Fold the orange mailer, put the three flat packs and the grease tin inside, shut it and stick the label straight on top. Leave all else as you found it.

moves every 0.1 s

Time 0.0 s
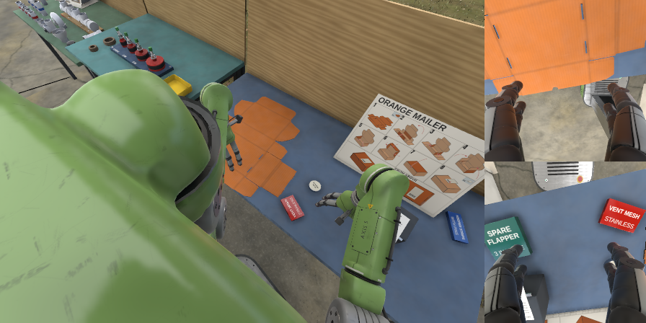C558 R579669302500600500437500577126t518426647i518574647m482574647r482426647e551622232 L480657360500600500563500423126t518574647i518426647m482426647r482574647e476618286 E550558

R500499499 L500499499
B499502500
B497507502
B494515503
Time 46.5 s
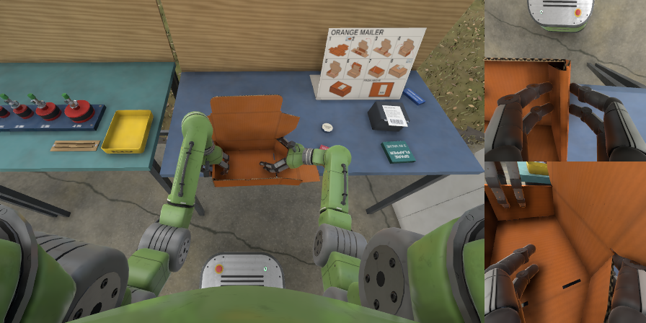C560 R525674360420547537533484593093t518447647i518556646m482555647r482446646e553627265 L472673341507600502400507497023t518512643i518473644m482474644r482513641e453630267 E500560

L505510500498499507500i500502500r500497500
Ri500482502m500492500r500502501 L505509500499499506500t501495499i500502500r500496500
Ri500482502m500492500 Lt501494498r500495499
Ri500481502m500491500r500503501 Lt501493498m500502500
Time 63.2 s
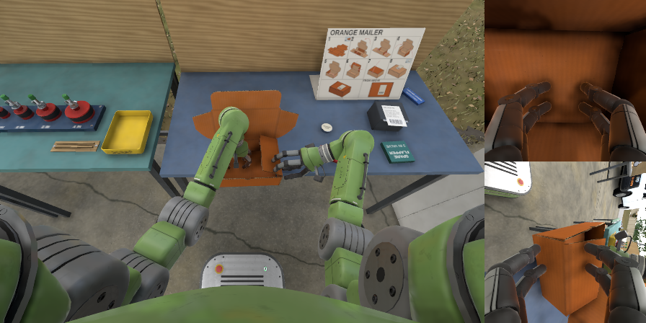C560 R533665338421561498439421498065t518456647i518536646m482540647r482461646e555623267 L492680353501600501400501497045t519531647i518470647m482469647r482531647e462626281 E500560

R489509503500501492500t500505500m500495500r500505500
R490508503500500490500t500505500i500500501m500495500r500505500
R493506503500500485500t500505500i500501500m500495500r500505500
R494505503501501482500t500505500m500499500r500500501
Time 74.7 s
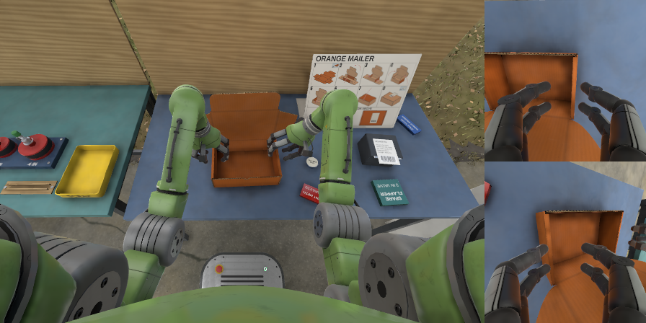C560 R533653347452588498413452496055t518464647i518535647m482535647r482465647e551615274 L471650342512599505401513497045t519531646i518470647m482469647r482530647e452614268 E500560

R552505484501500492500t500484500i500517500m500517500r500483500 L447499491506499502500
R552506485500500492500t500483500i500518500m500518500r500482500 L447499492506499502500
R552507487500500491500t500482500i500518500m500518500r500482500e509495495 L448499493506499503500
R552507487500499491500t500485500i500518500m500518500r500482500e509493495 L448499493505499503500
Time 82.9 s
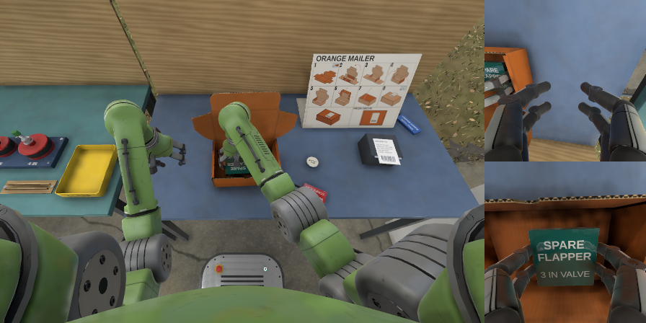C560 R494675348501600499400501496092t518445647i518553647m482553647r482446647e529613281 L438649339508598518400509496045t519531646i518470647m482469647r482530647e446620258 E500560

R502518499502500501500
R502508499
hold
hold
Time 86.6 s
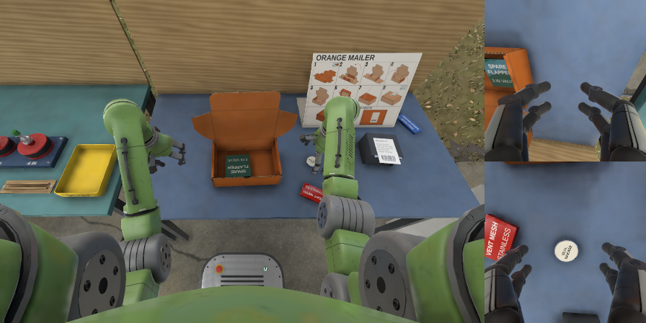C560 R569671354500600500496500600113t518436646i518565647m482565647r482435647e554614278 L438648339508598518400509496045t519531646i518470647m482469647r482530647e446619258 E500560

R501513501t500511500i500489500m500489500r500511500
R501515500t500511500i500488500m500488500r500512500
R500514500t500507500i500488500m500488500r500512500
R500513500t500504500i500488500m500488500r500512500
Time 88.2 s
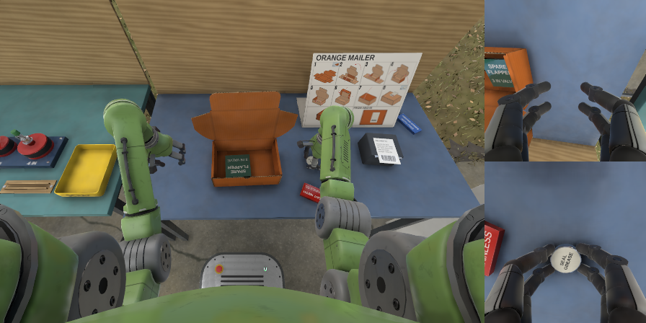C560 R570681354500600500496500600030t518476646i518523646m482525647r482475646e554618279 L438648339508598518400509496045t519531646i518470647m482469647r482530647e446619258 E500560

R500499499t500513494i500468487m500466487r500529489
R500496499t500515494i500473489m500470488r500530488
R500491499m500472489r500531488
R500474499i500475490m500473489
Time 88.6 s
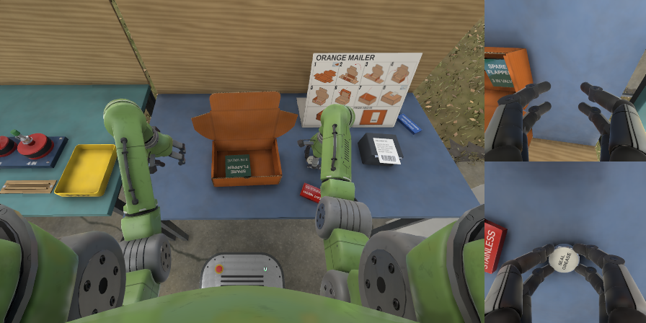C560 R570678354500600500496500600027t519477646i518520646m482522647r482474647e554617278 L438648339508598518400509496045t519531646i518470647m482469647r482530647e446619258 E500560

R500461499
R500469499t500516494i500473488m500471487r500533486
Rt500518493i500470486m500467485r500537484
Rt499517493i500472487m500469486r500535485
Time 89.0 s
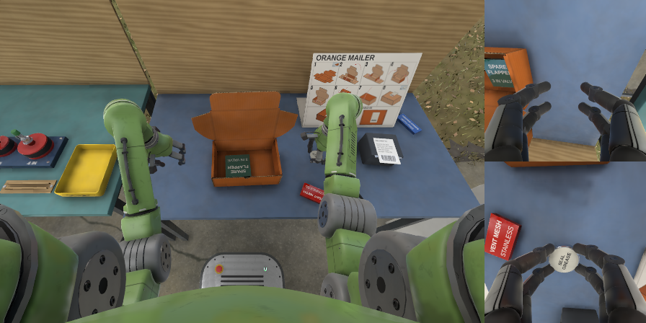C560 R570668354500600500496500600027t519477645i518520646m482522646r482474647e554613279 L438648339508598518400509496045t519531646i518470647m482469647r482530647e446619258 E500560

Rt499514495i500475490m500473489r500532488
R497498499r500531487
R481489493
R465479486
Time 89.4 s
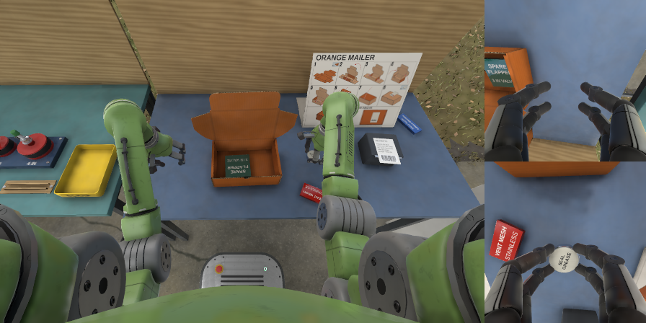C560 R564666352500600500496500600027t519477645i518520646m482522647r482474647e552612277 L438649339508598518400509496045t519531646i518470647m482469647r482530647e446619258 E500560

R457475483i500474489m500472488r500533487
R454477483t499517494i501471487m501468486r501536484e487495486 Le500499501
R453481486t499519492i501468484m501465483r501539481e488500491 Le500498501
R452486491t499521491i501466483m501464482r501540480e489499496
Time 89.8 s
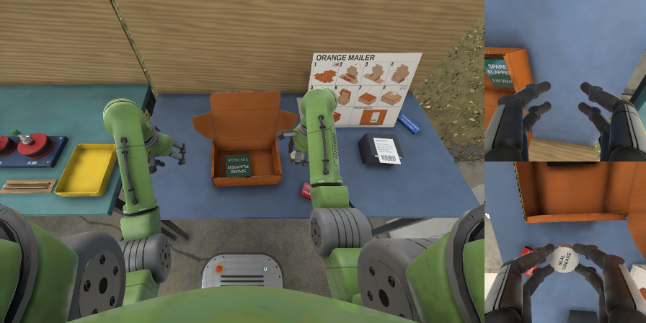C560 R545656347501600501496499600027t519477645i518520646m482522646r482475647e547610271 L438648339508598518400509496045t519531646i518470647m482469647r482530647e446618259 E500560

R450491497t499520492i501467484r501540481e487496503
R450496501i501467484r501539482e487496507
R452502503i501467484
R458509505
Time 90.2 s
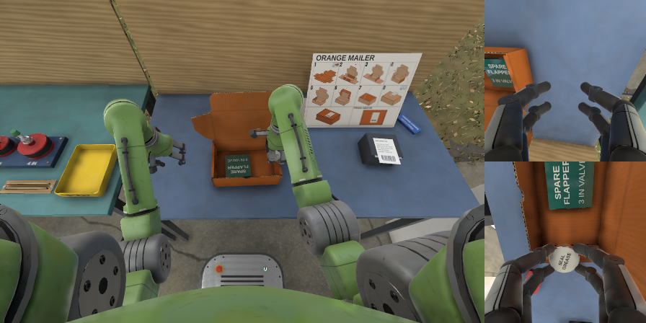C560 R524657347501600500496500600026t519477645i518520646m482522646r482475647e541609273 L438649339508598518400509496045t519531646i518470647m482469647r482530647e446618258 E500560

R474525506e493500507 Le500504502
R489540506
R498545504
R501542501i501467484m501465483r501539481
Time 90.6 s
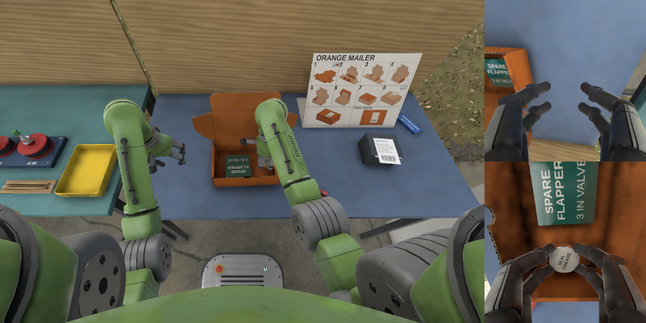C560 R519673350501600499496501600026t519477645i518520646m482522646r482475646e539612276 L438649339508598518400509496045t519531646i518470647m482469647r482530647e446619258 E500560

R502531499
R502519499
R501508499
Ri501467484m501465483r501539481
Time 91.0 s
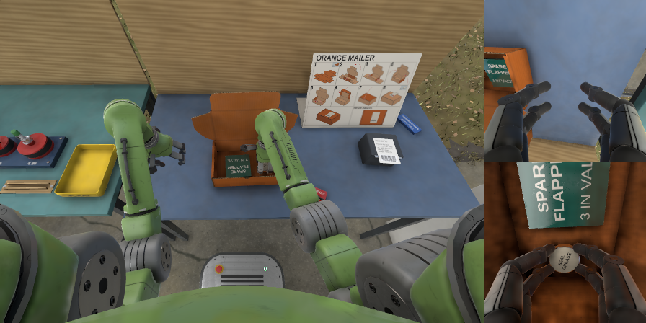C560 R519680350500600500496500600026t519477645i518520646m482522646r482475646e539616275 L438649339508598518400509496045t519531646i518470647m482469647r482530647e446619258 E500560

Ri501467484m501465483r501539481
Ri501467484m501465483r501539481
Ri501467484m501465483r501539481
Ri501467484m501465483r501539481
Ri501467484m501465483r501539481
Ri502467484m502465483r501539481e501508499
R501499499i502467484m502465482r502539480
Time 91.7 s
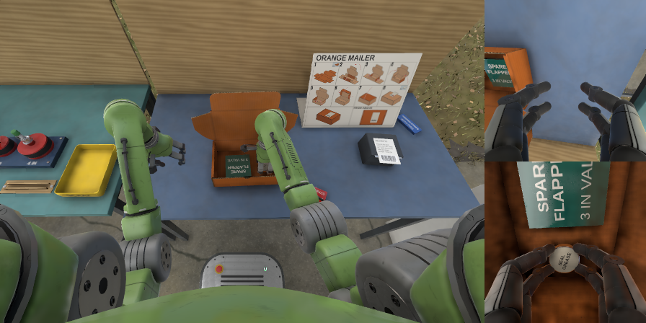C560 R519680349500600500496500600026t519477645i518520646m482522646r482475646e539616275 L438649339508598518400509496045t519531646i518470647m482469647r482530647e446619258 E500560

Ri502467484m502465482r502539480
Ri502467484m502465482r502539480
Ri502467484m502464482r502539480
R500500499t499510497i501482494m501481494r501522493
R500501499t500501500i500499500m500499500r500501500
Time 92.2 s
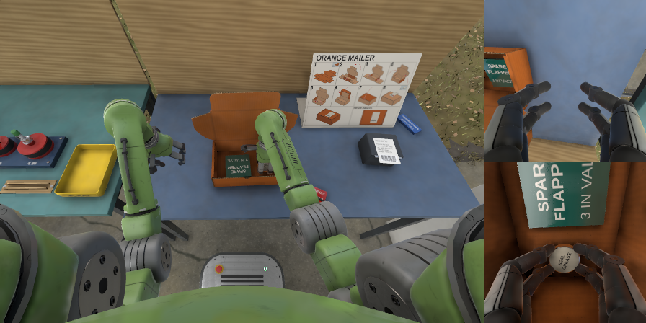C560 R520680349500600500496500600027t519477646i518520646m482523647r482474647e539617275 L438649339508598518400509496045t519531646i518470647m482469647r482530647e446619258 E500560

Rt500499500i500501500m500501500r500499500
Rt500499500i500501500m500501500r500499500
R501488499t500498500i500501500m500501500r500499500e500500500
R501466499t500498500i500502500m500502500r500498500
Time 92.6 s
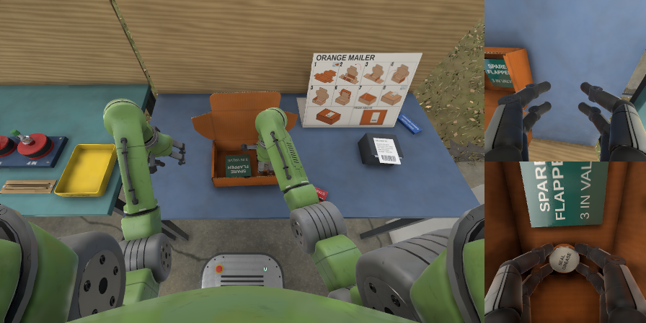C560 R520676349500600500496500600032t519474646i518523647m482525647r482471647e539616275 L438648339508598518400509496045t519531646i518470647m482469647r482530647e446619258 E500560

R501450498t500490500i500513499m500510499r500493499
R501447494500499500500t499485500i500519499m500516499r500486499
R504456491500492500500t499482501i500520500m500518500r500483500
R511472489499482500500t499483500i500518500m500517500r500483500
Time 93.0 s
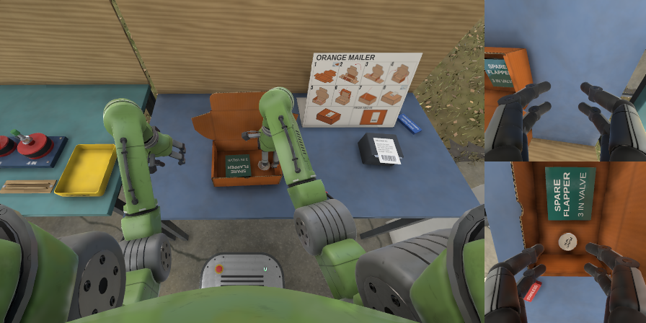C560 R521657347500600501488499599069t518457647i518542647m482542647r482457647e540609274 L438648339508598518400509496045t519531646i518470647m482469647r482530647e446619259 E500560

R517486488499473500500t500490500r500490500
R520495488499467500500
R521499488499464499500
R522500487500463499500
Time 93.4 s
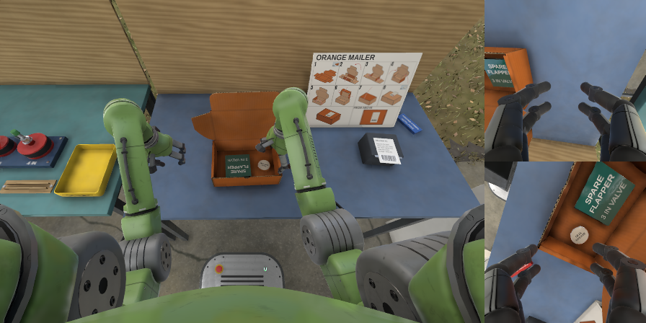C560 R529655342500600500442500582084t519450646i518550646m482550647r482450646e543610269 L438648339508598518400509496045t519531646i518470647m482469647r482530647e446619259 E500560

R522499487500463500500m500501500
R521499487499464500500
R521500488499464499500
R521500488500463499500
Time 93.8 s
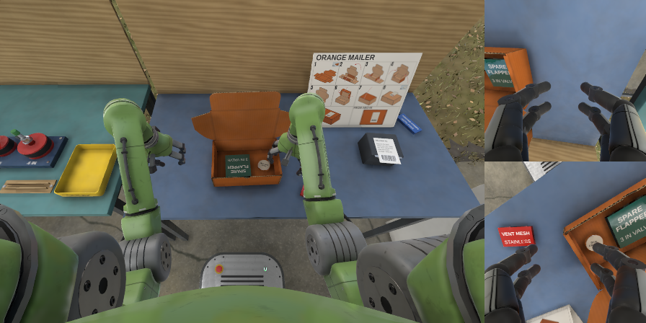C560 R538655337500600500408500540085t519450646i518550646m482550647r482450646e545613264 L438648339508598518400509496045t519531646i518470647m482469647r482530647e446619259 E500560

R521501488500463500500
R520503487500464500500
R520505487500464499500e503504488
R519507487500463499500e503500487
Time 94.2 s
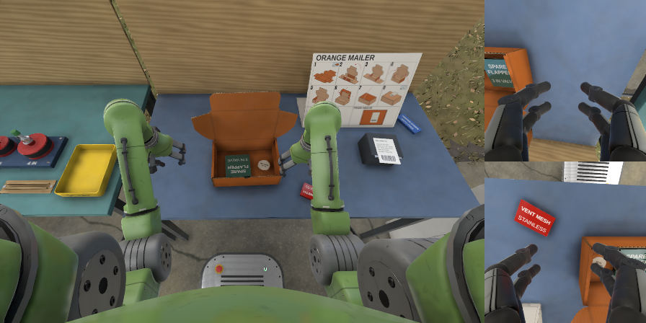C560 R547657332500600501401500486085t519450646i518550646m482550647r482450646e547617259 L438649339508598518400509496045t519531646i518470647m482469647r482530647e446620259 E500560

R518509487500463499500e502502488
R517511486500463499500e502506488
R517511486500464499500
R518510487500464500500
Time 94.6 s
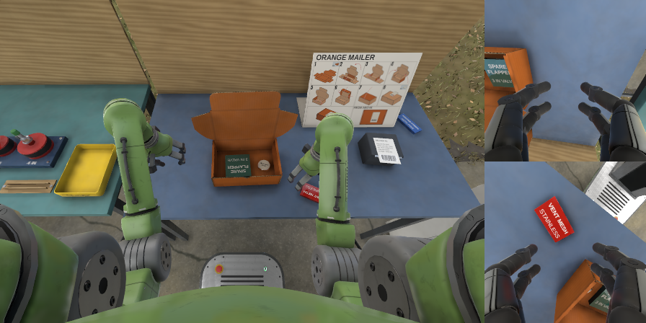C560 R554661327500600501423500437085t519450646i518550646m482550647r482450646e548619253 L438648339508598518400509496045t519531646i518470647m482469647r482530647e446619259 E500560

R518512487500465500500
R517513487500468499500
R517516486500476499500e499510489 Le500499500
R518520486500487499500
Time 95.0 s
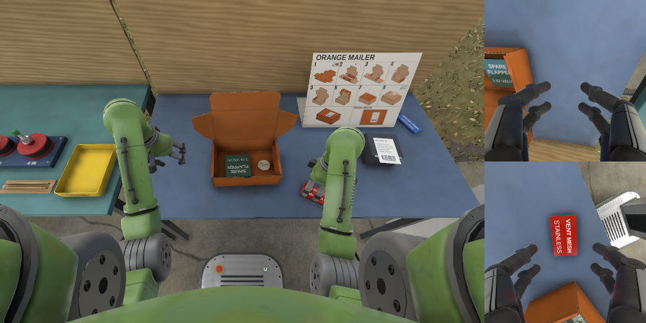C560 R562667321500600500454500411085t519450646i518550646m482550647r482450646e548625249 L438648339508598518400509496045t519531646i518470647m482469647r482530647e446619259 E500560

R514518489500495500500
R507509494
hold
hold
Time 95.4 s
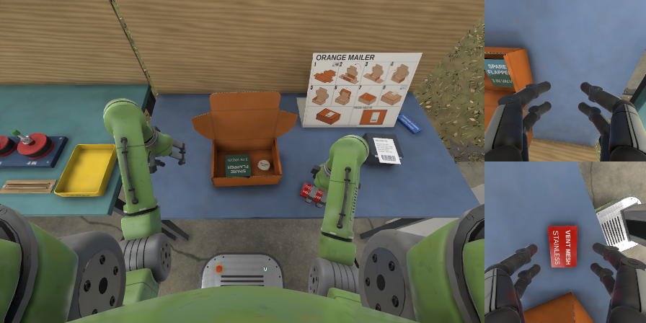C560 R565671319499600500456500410085t519450646i518550646m482550647r482450646e547627246 L438648339508598518400509496045t519531646i518470647m482469647r482530647e446619259 E500560

hold
R502506500500501499500t500505500i500494500m500495500r500505500
R505512500
R505514500500501500500i500494500m500495500r500506500
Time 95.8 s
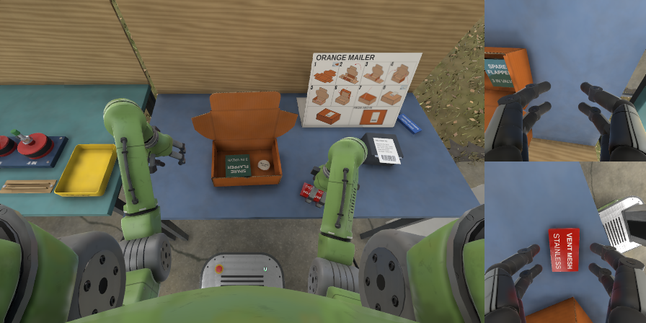C560 R566675319500600500455500410076t519454646i518546646m482546647r482454646e547628247 L438648339508598518400509496045t519531646i518470647m482469647r482530647e446619259 E500560

R503514500t500502500i500495500m500495500r500505500
R501514500i500495500m500495500r500505500
R500512499t500502500i500495500m500495500r500505500
R500507499t500505500i500495500m500495500r500505500
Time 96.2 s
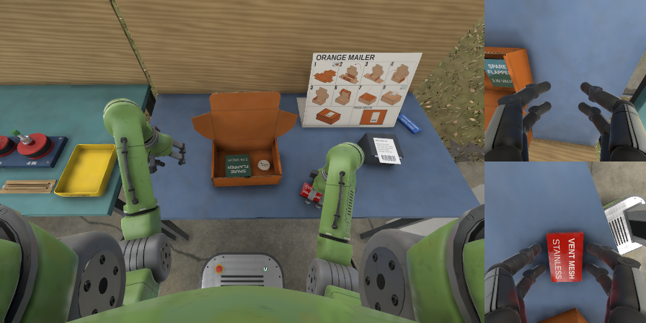C560 R566680319500600500455500411068t519456646i518540646m482541647r482459646e547631246 L438648339508598518400509496045t519531646i518470647m482469647r482530647e446619259 E500560

R500502499t500505500i500495500m500495500r500505500
Rt500505500i500495500m500495500r500505500
Rt500505500i500495500m500495500r500505500
Rt500505500i500495500m500495500r500505500
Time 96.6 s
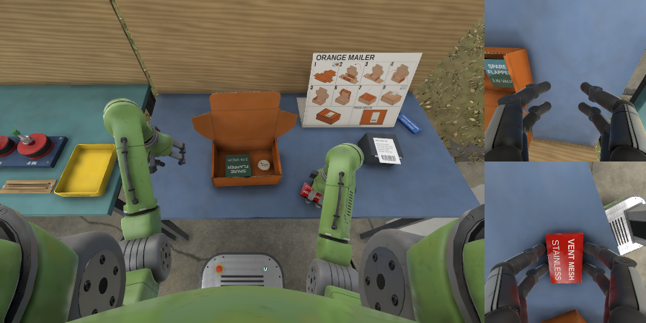C560 R566681320500600500455500411056t519463646i518535646m482535647r482465646e547631246 L438648339508598518400509496045t519531646i518470647m482469647r482530647e446619259 E500560

Rt500505500i500495500m500495500r500505500
Rt500505500i500499500m500499500r500500501
Ri500493499m500493499r500507499
Rt500514497i500478494m500478494r500522494
Rt500524493i500464487m500464487r500535487
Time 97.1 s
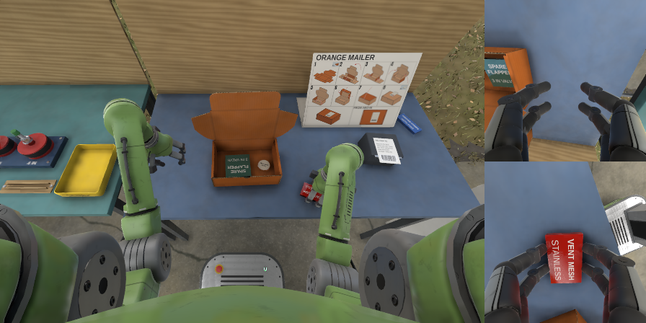C560 R566681320500600500455500411050t519466647i518532646m482533646r482467646e547631246 L438648339508598518400509496045t519531646i518470647m482469647r482530647e446619259 E500560

Rt500527491i500462485m500462485r500539485
R500499499
R500496499i500463486r500538486
R500491499
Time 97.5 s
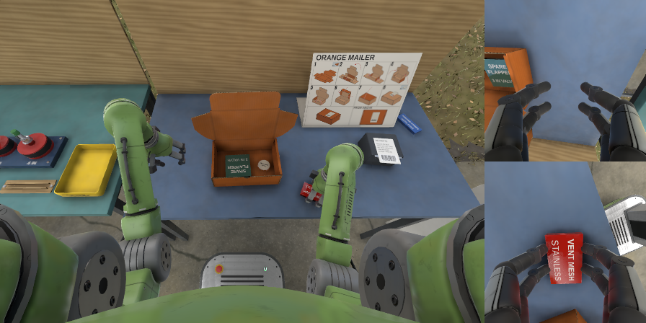C560 R566680320500600500455500411049t519467646i518532646m482532646r482468646e547631246 L438648339508598518400509496045t519531646i518470647m482469647r482530647e446619259 E500560

R500474499
R500461499
R500470499
hold
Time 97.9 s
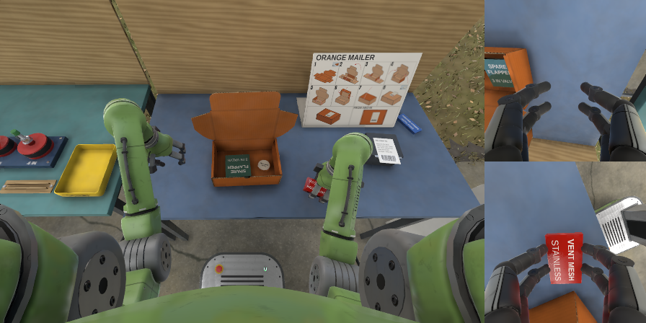C560 R566668320500600501455501411049t519467646i518532646m482532646r482468646e548626247 L438648339508598518400509496045t519531646i518470647m482469647r482530647e446619259 E500560

hold
hold
hold
hold
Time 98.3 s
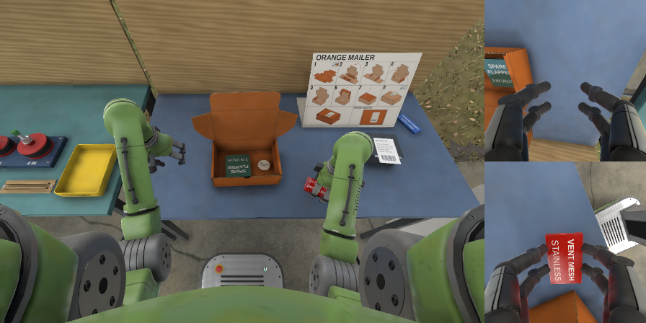C560 R566668320500600500455500411049t519467646i518532646m482532646r482468646e547625247 L438648339508598518400509496045t519531646i518470647m482469647r482530647e446619259 E500560

hold
R498496500
R490480503500501500500
R480466507500503500500t500525492i500464486m500464486r500536486
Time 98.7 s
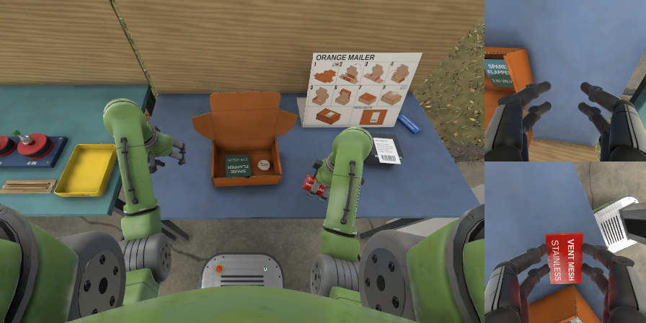C560 R564663321500600500454500411049t519467646i518532646m482532646r482468646e548624248 L438648339508598518400509496045t519531646i518470647m482469647r482530647e446619259 E500560

R468469511500509500500
R500501498500500500500
hold
hold
L500500499
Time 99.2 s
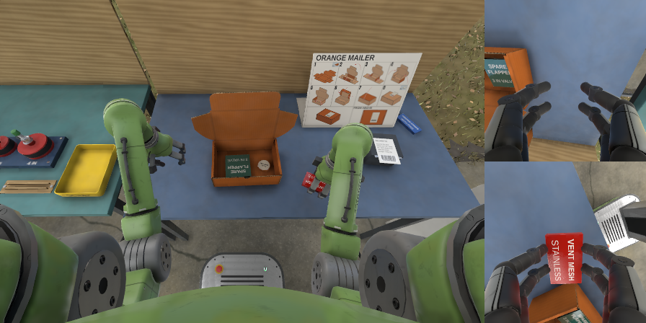C560 R564662321501600501454501411049t519467646i518532646m482532646r482468646e548622249 L438648339508598518400509496045t519531646i518470647m482469647r482530647e446619259 E500560

hold
R500499499
hold
hold
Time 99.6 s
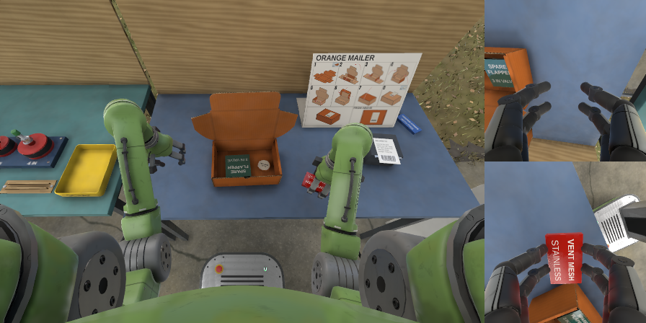C560 R564662321501600501454501411049t519467646i518532646m482532646r482468646e548622249 L438649339508598518400509496045t519531646i518470647m482469647r482530647e446619259 E500560

hold
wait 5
R500502498500499500500
R504511496
R505511496500499500500
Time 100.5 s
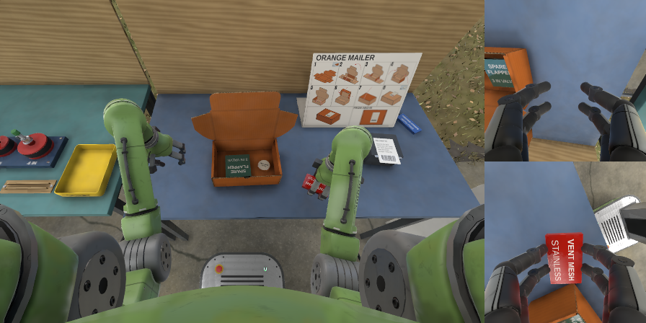C560 R565665320500600500454501411049t519467646i518532646m482532646r482468646e548623248 L438648339508598518400509496045t519531646i518470647m482469647r482530647e446619259 E500560

hold
Rt500524492i500464487m500464487r500536487
hold
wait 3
R494488518500506500500
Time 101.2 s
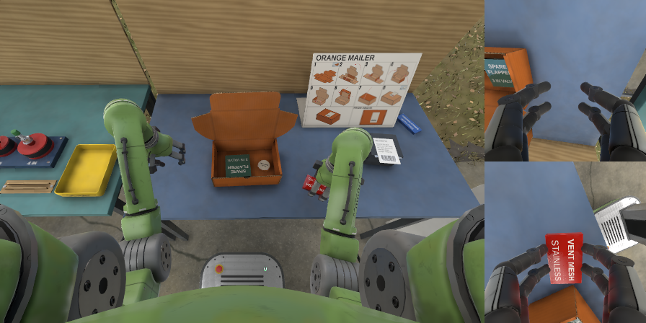C560 R565665320501600500455501411049t519467646i518532646m482532646r482468646e548624248 L438648339508598518400509496045t519531646i518470647m482469647r482530647e446619259 E500560

R487478535500512500500
R478478537500516500500
R468484529500517501500
R458490519500519501500
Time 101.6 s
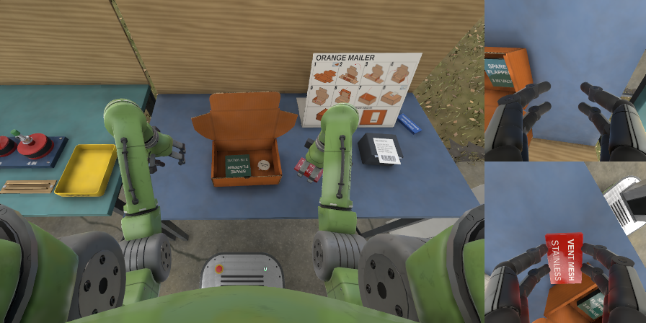C560 R556658334501600499437500422049t519467646i518532646m482532646r482468646e548616261 L438649339508598518400509496045t519531646i518470647m482469647r482530647e446619258 E500560

R451495511501520500500
R448498508501521500500
R447498509501521501500
R447499509500521501500
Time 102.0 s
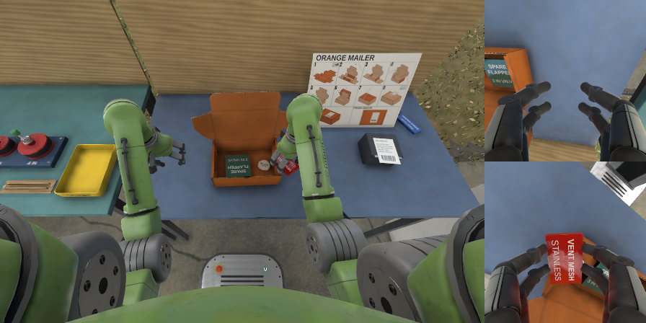C560 R534656340501600500416501445049t519467646i518532646m482532646r482468646e544612266 L438648339508598518400509496045t519531646i518470647m482469647r482530647e446619259 E500560

R448499509500521501500e485493516
R448498509501521501500e484494517
R447498509501520501500e482494518
R447499509500520501500
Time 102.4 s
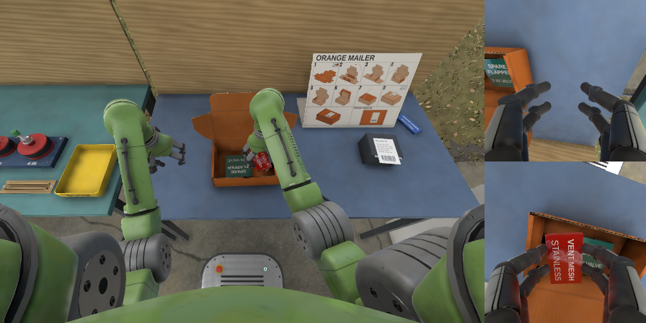C560 R511656344501600500404501473049t519467646i518532646m482532646r482468646e537608273 L438649339508598518400509496045t519531646i518470647m482469647r482530647e446619258 E500560

R450501509500520501500
R463514510501515501500
R479529510501509501500
R492540506
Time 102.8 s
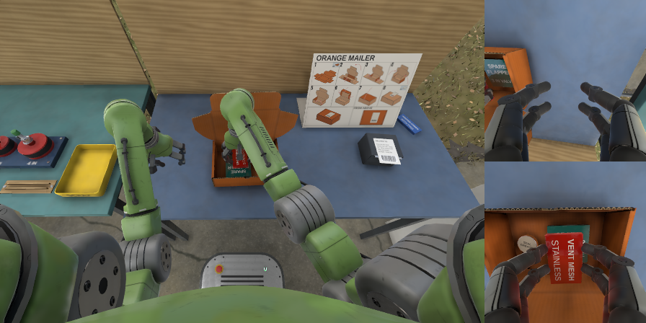C560 R495662348501600499400501495049t519467646i518532646m482532646r482468646e530608280 L438649339508598518400509496045t519531646i518470647m482469647r482530647e447619258 E500560

R499542502
R502533499
R502520499
R502509499501500501500
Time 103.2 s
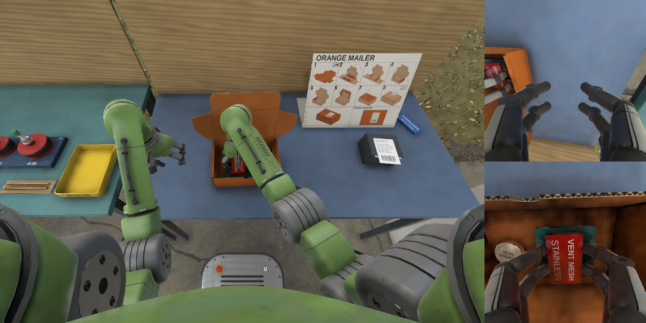C560 R494676349500600499400500496049t519467646i518532646m482532646r482468646e529613280 L438649339508598518400509496045t519531646i518470647m482469647r482530647e446619258 E500560

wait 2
Rt500513497i500481495m500481495r500519495
R501502499t500500501i500499500m500499500r500501500
R501501499t500499500i500501500m500501500r500499500
R501497499t500499500i500501500m500501500r500499500
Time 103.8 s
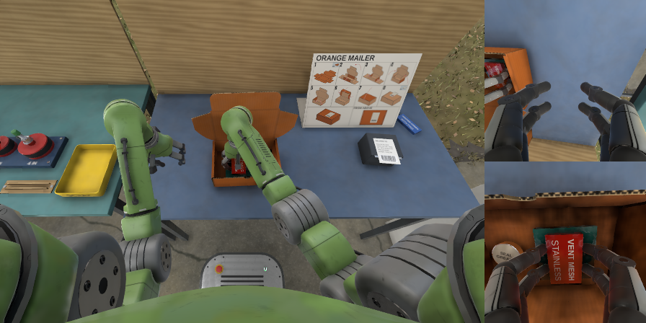C560 R494676349500600500400500496052t519465646i518534646m482534646r482466646e530614280 L438649339508598518400509496045t519531646i518470647m482469647r482530647e446619258 E500560

R502479499t500499499i500501500m500501500r500499500
R502459499t500498500i500502500m500502500r500498500
R503451496t500491500i500510500m500509500r500491500
R509456493500499500500t500490500i500511500m500510500r500489500
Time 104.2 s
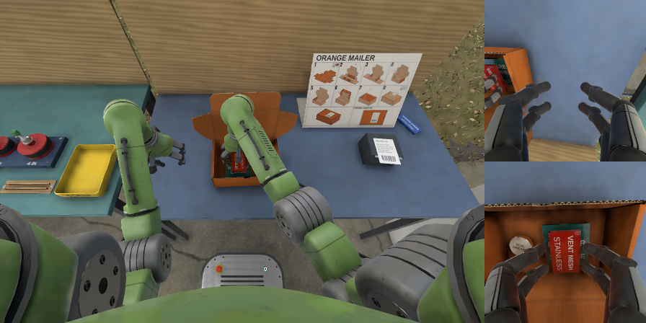C560 R495663348500600500400500496060t519462646i518537646m482537646r482463646e530608279 L438649339508598518400509496045t519531646i518470647m482469647r482530647e446619258 E500560

R525472494500497500500t500493500r500492500
R542488496499496500500i500504500
R551496498499496500500
R553498498499495499500e518509492 Le500499501
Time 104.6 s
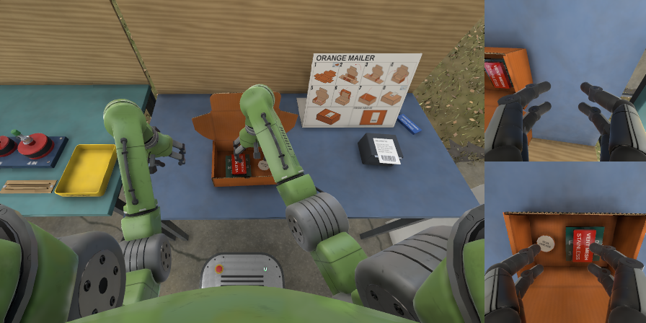C560 R510655347499600500400499491075t519455646i518545646m482545646r482455646e537607275 L438649339508598518400509496045t519531646i518470647m482469647r482530647e446619258 E500560

R553498498500495499500
R552498498500495499500
R552498498500495499500
R552499498500495499500 L503499499
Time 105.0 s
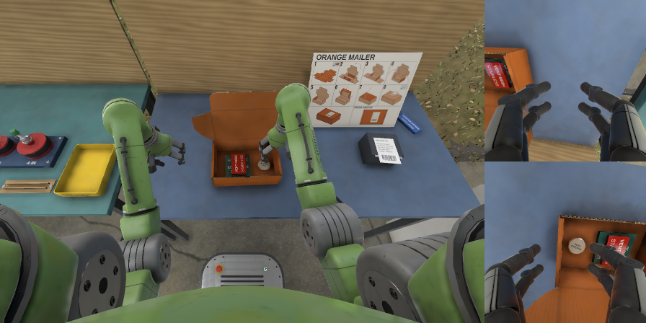C560 R532654346499600500401499484075t519455646i518545646m482545646r482455646e544609271 L438648339508598518400509496045t519531646i518470647m482469647r482530647e446618258 E500560

R552499500500495499500 L518499497
R551499501500495499500 L535500494501500500500
R551499503500495499500 L541500490
R551499505500495499500 L540499486501500500500
